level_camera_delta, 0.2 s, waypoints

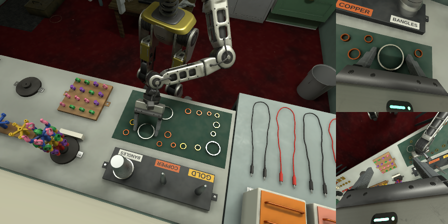R -184 359 570, 0 100 0, 86 0 -51, 110. L -84 744 318, -19 70 -68, -96 0 27, 81. Base. Camera 759, 1 88 48, 100 -1 0

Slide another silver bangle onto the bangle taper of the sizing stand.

R500500500 L500500500501499500478 B500500500
